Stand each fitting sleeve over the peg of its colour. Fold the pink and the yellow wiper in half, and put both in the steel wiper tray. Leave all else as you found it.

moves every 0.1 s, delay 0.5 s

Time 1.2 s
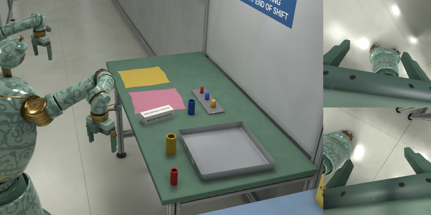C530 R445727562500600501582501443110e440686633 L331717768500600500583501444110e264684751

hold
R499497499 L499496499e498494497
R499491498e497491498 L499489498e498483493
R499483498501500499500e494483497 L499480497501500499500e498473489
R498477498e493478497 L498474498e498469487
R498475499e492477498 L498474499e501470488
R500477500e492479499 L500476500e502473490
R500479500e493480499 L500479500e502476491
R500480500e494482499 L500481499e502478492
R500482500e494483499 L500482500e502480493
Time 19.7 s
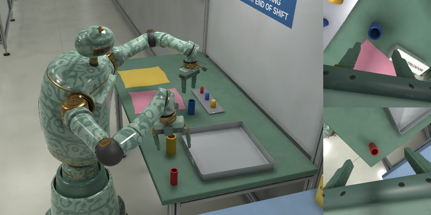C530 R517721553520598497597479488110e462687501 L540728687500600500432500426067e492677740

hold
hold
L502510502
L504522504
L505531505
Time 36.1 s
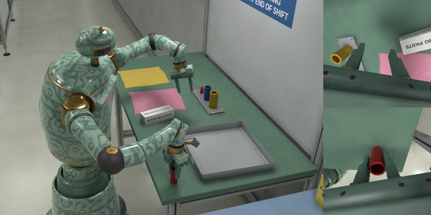C530 R518748548500600500554500416029e463694501 L535723675521598497403521512052e492681741

R538478472499502499500
R538478472499502499500
R537479473499502499500
R531482478499502499500
R522487484
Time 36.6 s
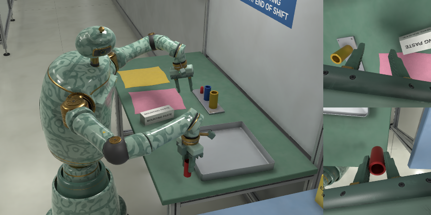C530 R534732536499600500551501414029e470686506 L535723675521598497403521512052e492681741

R511493491499501499500
hold
hold
hold
hold
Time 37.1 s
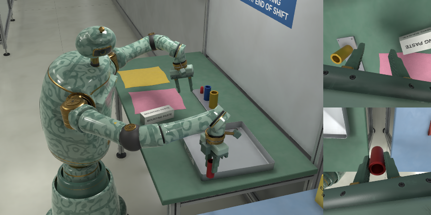C530 R552722524499600501548501412029e482682518 L535723675521598497403521512052e492681741

hold
B500503505
B500509515
B499516526
B499522536
B499527545
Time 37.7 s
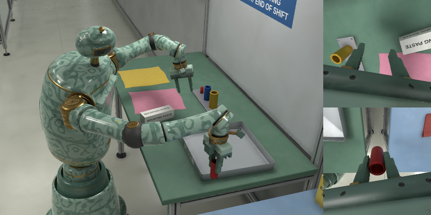C530 R553721523500600500548500412029e482682519 L535723675521598497403521512052e492681741

B498532554
B497536562
B496540567
B496544573
B496545576
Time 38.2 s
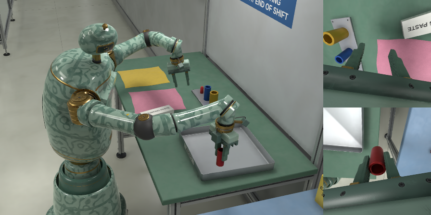C530 R564722550500600500557500418029e495682538 L530723699521598500402521502052e480681760

B496546578
B496547579
B496546577
B496544574
B496542571
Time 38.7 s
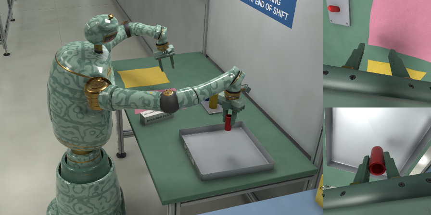C530 R579722617500600500576500435029e515682587 L507723752520598505405521476052e444681798

B497538565
B498534558
B498530551
R500499499501500500500 B498525542
B499519532
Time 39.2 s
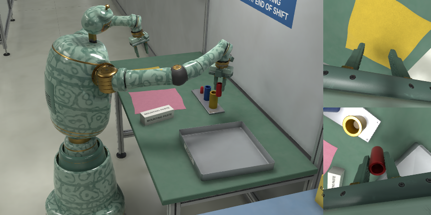C530 R575722693500600499592500460029e522682646 L467723802518598511416521450052e393681828

B500513521
B500506510
hold
hold
hold
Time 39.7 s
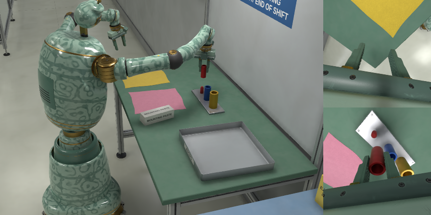C530 R560721739500600500597500477029e517682683 L435723826516598514426521436052e358681838

R499499500
hold
hold
hold
hold
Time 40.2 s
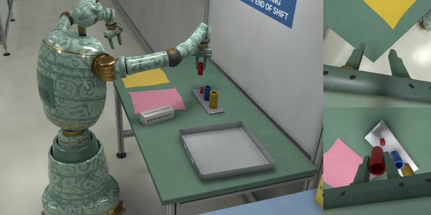C530 R559721743500600500598500479029e517682686 L432723828516598514428521434052e354681839

R500505497
R500512494500501500500
R501520491500502500500
R501523490500502500500
R500522491
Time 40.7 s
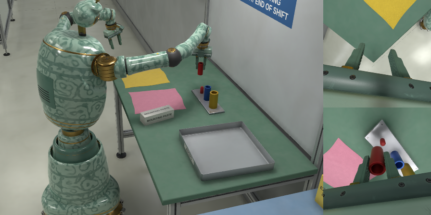C530 R559721743500600500598500479029e517682686 L432723828516598514428521434052e354681839

R500515493500501500500
R500507496
hold
hold
hold
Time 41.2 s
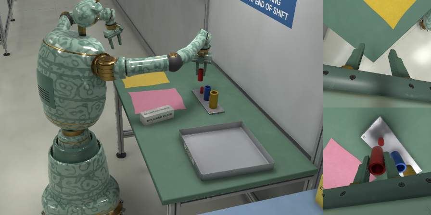C530 R560732739500600500597500477029e518687681 L432723828516598514428521434052e354681839

R501500506
R502500511
R502500509
hold
hold
R499499499
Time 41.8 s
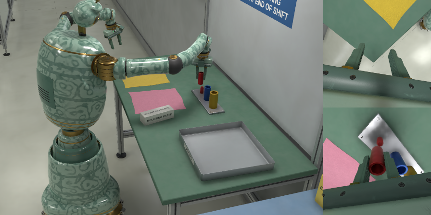C530 R560734738500600500597500476029e518688681 L432723828516598514428521434052e354681839

R500500499
R504503497
R507507495
R505511496
R501514498
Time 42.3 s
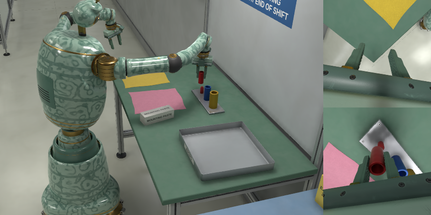C530 R561734741500600500597500476029e517688684 L432723828516598514428521434052e354681839

R499517499
R499519499
R500519499
R500517500
R499510500
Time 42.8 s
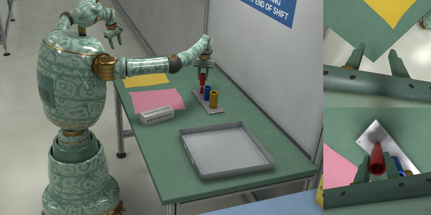C530 R563738740499600500597500476029e517691684 L432723828516598514428521434052e354681839

R499503500
hold
hold
R500502500
R500505500
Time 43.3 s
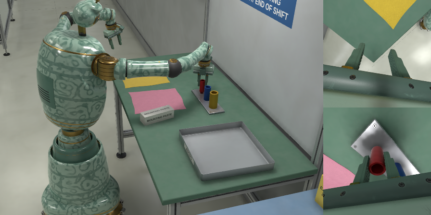C530 R563749740499600500597501476029e517696684 L432723828516598514428521434052e354681839

hold
R499502499
hold
R499501499500500500500
hold
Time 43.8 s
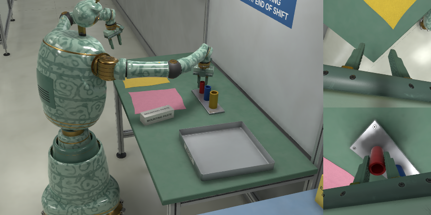C530 R563750740500600500597500476029e517696684 L432723828516598514428521434052e354681839

hold
R499502499500500500517
hold
hold
R500499500
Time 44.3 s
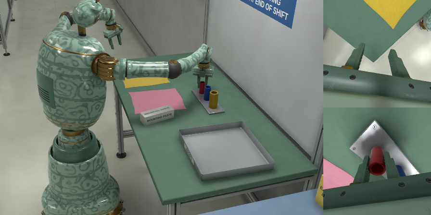C530 R563750740500600500597500476029e517696684 L432723828516598514428521434052e354681839

R500496500
R500487500 L502501499500501500500
R499476500500500500506 L506504499500502501500
R494465502 L509507498499503502500
R487462505500499501500 L511508498499505502500
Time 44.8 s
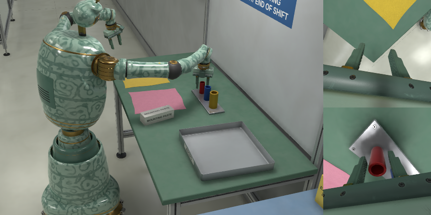C530 R563751740500600500597500476046e517697683 L432723828516598514428521434052e354681839

R473477511500495501500 L514510498499506502500
R459495517500491500500 L518513497498506502500
R452506520500490500500 L519514497498507503500
R451508521500491501500 L519513497499507503500
R451508520500491501500e500500506 L519513497499507502500
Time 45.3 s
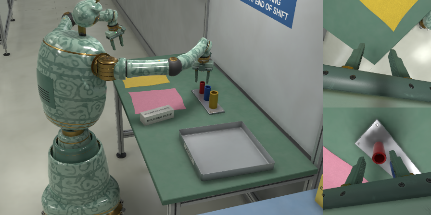C530 R560737741500600500597500477052e518690683 L436726827514598512424518438052e359683839

R451508520500490501500 L519513497498507502500
R450508521500490501500 L519514497498507502500
R450508521500491501500 L519514497499507502500
R450508521500491501500 L519514497499508503500
R452507520500491501500 L519513497499507503500
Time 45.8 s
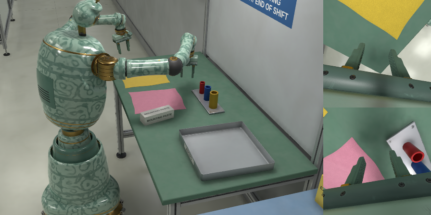C530 R536738751501600500600499493052e518691681 L446733826510599507416512448052e370687838

R452507520500491501500 L519513497499507502500
R452507520500491501500 L518512498499507502500
R452506520500490500500 L515511498499506502500
R454506519500491500500 L513509498499505501500
R461505516501493501500 L510506498499504501500
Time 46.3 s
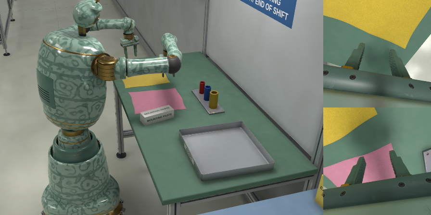C530 R509742762501600500599500511052e516692690 L457741825504600503409505460052e383692835

R473503511501495501500 L507504499
R486502505500497500500 L504502499500501500500
hold
R499499500
hold
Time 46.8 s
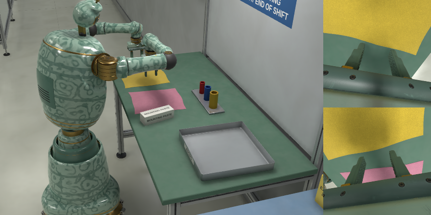C530 R485746772500600500596500527052e511693705 L465747824501600500405500470052e392696832

R500500500 L499500499
R502507499 L499507500
R503516499 L500515500
R504523499 L501522500
R503526499 L500525500
R502522499 L499522499
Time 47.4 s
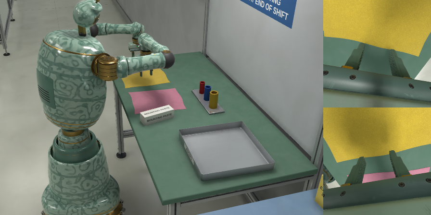C530 R481747774500600500596500530052e509693707 L466748824500600500404500470052e393696831

R500515499 L500515499
R499511499 L500511500
R500510500 L499509500
R500506500 L499505500
hold
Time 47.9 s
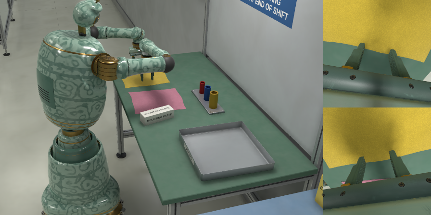C530 R483758773500600499596500529052e509701707 L466758824500600500404500470052e393703830

hold
R500505500500500501490 L500503500500500500490
R500505500500500501490 L500504500500500500490
R500504500500500501490 L501504500500500499490
R499504500500500501490 L501503500500500499490
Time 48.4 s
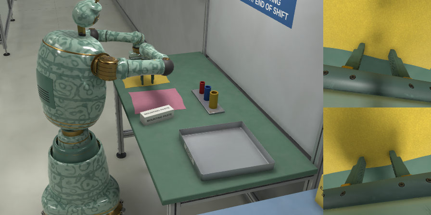C530 R483761773501600500596499529051e509703706 L466762824501600500404501471052e394705830

R499504500500500501490 L501503501500500500490
R499504500500500501490 L501504501500500500490
R499504500500500501490 L501503500500500499490
R499503500500500501490 L501503500500500499490
R499503500500500501490 L501503500500500499493
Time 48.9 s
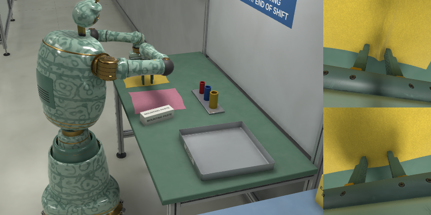C530 R483761773501600500596499529033e509703706 L465762824500600500404500471033e393705830

R499503499500500500493 L501503500500500500493
R499503499500500500493
R500503500500500501495
hold
hold
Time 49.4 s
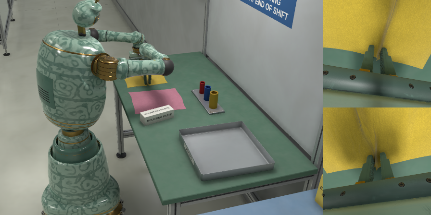C530 R483761773501600500596499529015e509703706 L466762824500600501404500471007e393705830

hold
hold
hold
R501493499499499500500e500499500 L500493501499499499500
R501483499499498500500 L500482502499498500500
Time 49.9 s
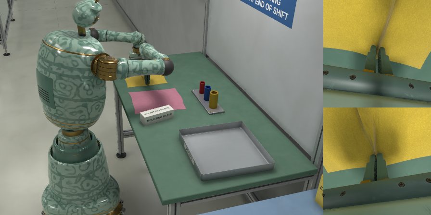C530 R483761773500600501596500529002e509703706 L466762824500600501404500471007e394705830

R500472499500498500500 L500471501500498499495
R499465498501498499500 L499465500501499498500
R500458499501499497500 L499459500501499498500
R500452500501500496500 L499453500501499497500
R500450500501500496500 L499450500501500496500
R500449499501500496500 L499449500501500496500
R500450499500500496500 L499450499501500496500
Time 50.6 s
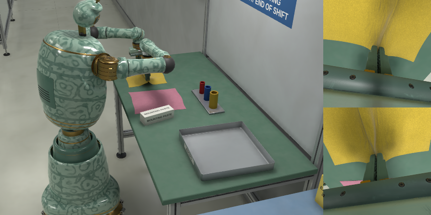C530 R483750773501600501595499532002e510697706 L466752825502600501405502468003e393699831

R502450500501500496500 L500451499502500496500
R509455502502498495500 L504456499502498496500
R519461504502495495500e497484496 L510461497503495495500
R532474506503490494500 L517474496504490494500
R543487508505486493500 L523486495504486493500
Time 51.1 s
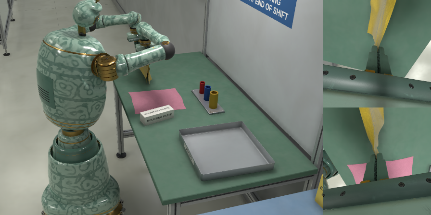C530 R483723773509600503594491532002e509676706 L466725825509600503406509468003e390684832

R549494510505485493500 L525493494504485493500
R550495511505484493500 L525494493505485493500
R550495511506484492500 L525494494505484493500
R551495511506484492500 L526494494505484493500
R551495511505484492500 L526494494505485492500
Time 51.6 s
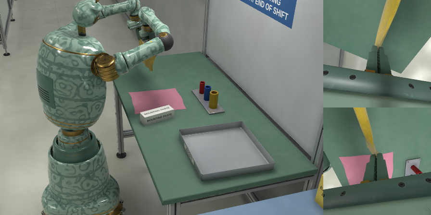C530 R496706776517598511588480544002e509670703 L473708823518598511413521456003e394673829

R548496511505485492500 L523494494505485493500
R539497509505488494500 L518495495503488494500
R528497506504491495500 L513496496502492496500
R514498503 L507498498502495498500
R504499501501499498500 L501499499501498499500
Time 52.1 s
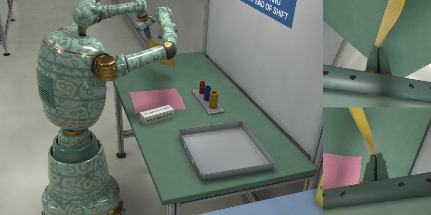C530 R524702782524594525568466565002e511681702 L487705820525593526432536436003e404669821

hold
L499499500
hold
hold
hold
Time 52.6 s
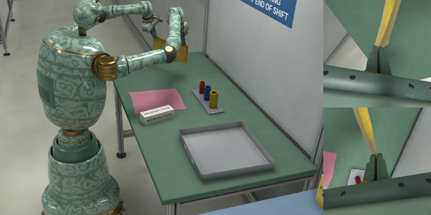C530 R537701785526591533556458571002e511685703 L493703819526591534445542428003e410667816

B501494495
B501485486
B502476476
B502467467
B503458460
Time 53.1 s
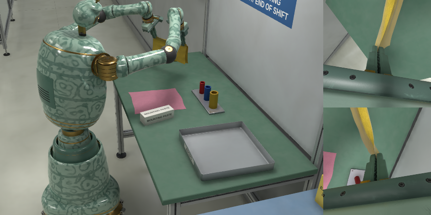C530 R537701785526591533556458571002e511685703 L493703819526591533444542428003e410668816

B503451454
B503445447
B503439442
R500499498 B503436439
B503434436
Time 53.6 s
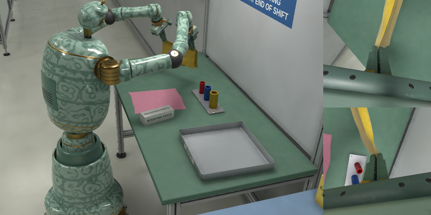C530 R555701759529591530563458566002e522685680 L515703797529591530438542434003e432668802

B503433435
B502433436
B502434437
B503438440
B503443445
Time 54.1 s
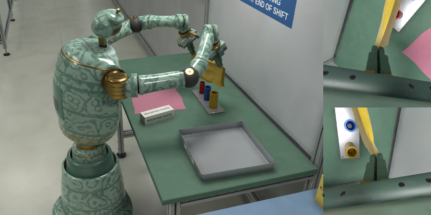C530 R587702693535591523576458550002e536685624 L556703739535591523425542450003e476668763

B503449451
B503456458
B502464465
B502473474
B502483483
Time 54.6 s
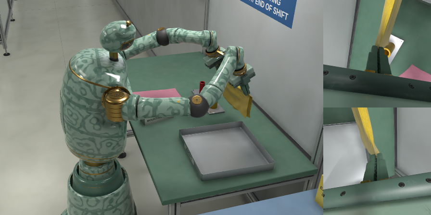C530 R603702619540591515585458531002e538685564 L584703671540591515415542469003e511667713

B501492492
hold
hold
hold
hold
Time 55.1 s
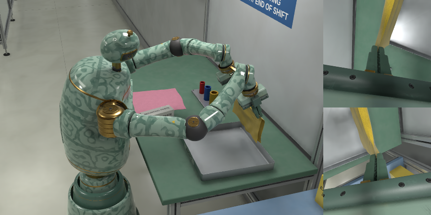C530 R604701580541591510588458521002e533685533 L591703634541591510412542479003e524667684

hold
hold
hold
hold
hold
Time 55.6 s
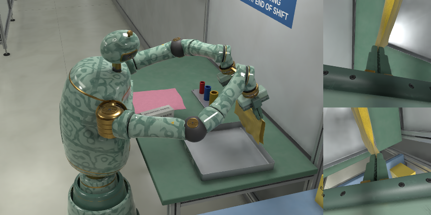C530 R604702580541591509588458521002e533685532 L591703633541591509412542479003e525668684

hold
hold
hold
hold
hold
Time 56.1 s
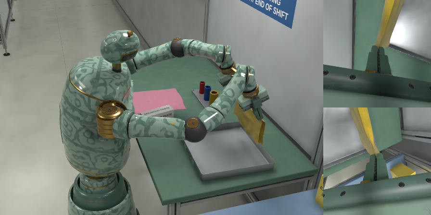C530 R604702580541591509588458521002e533685532 L591703633541591509412542479003e525668684

hold
hold
hold
hold
hold
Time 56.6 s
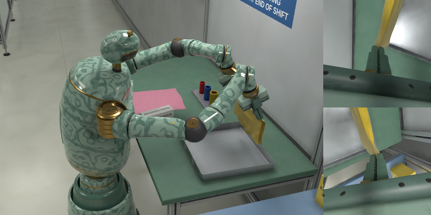C530 R604701580541591509588458521002e533685532 L591703633541591509412542479003e525668684

hold
hold
hold
R507507505 L506507505
R515516511500499500500 L515517510500499500500
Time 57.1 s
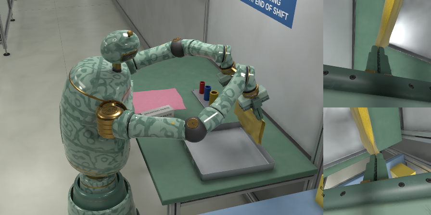C530 R604701580541591509588458521002e533685532 L591703633541591509412542479003e525668684

R525525517 L524527516
R530531519500498499500 L527532519500499500500
R525534518 L523536517500498499500
R517535513500499498500 L514536511
R502535505 L499535504
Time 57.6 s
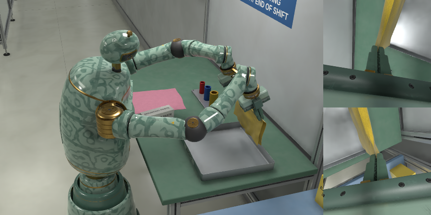C530 R607705582541591510588458521002e534686536 L595707635541591510412542479003e525670684

R488534499 L487533498
R479531495 L479531495
R476529494 L476528494500500501500
R475527494 L475526495
R475527494 L475527495
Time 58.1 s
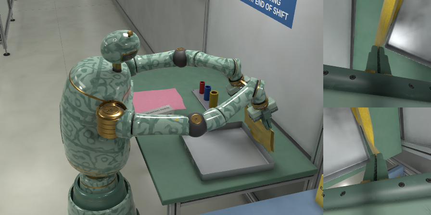C530 R618724590541591510588458523002e535693548 L603726643541591511413542477003e527682685

R474527494 L474526494e498507508
R473525494 L474525494
R473521493500500501500 L474521494
R475518494 L475518494
R474516494 L474516494
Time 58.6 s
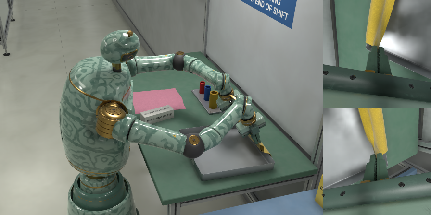C530 R606740586542590511587457523002e531707533 L591742639541591511413543477003e526690692

R474515494 L475514494
R476513494 L476513495
R480511495 L479511496
R488506497 L488507498
R495502499500500501500 L495502499
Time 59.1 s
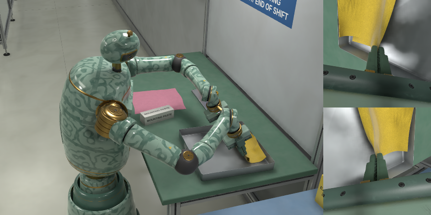C530 R592752583542590510587457523002e525715521 L578754636541590510413543477003e525693695

hold
L500499500
hold
hold
L500499500500500500518
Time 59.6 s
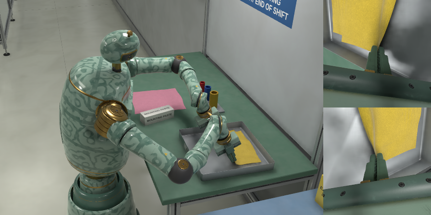C530 R583756581541591511587458523002e521718516 L569759634541591510412542477003e525695696

hold
hold
L499500500
L497499500
L490499498
L484495497
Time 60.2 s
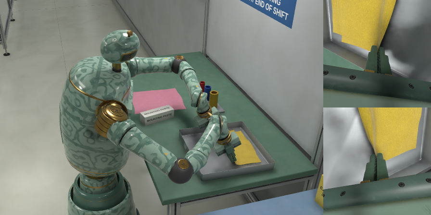C530 R583756580541591511588458523002e521718516 L569758634541591510412542477021e525695696

L482488496
L486484497500500502524
L495486498499500507500
L503491500498500511500
L509495502497500515500
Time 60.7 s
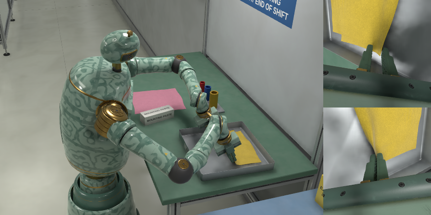C530 R584756581541591511588458523002e521718516 L567758633541591510412542477021e525694696

L512496503496500517500
L513496503495500517500
L512496503496500515500
L509496502497500512500
L506497501497500508500
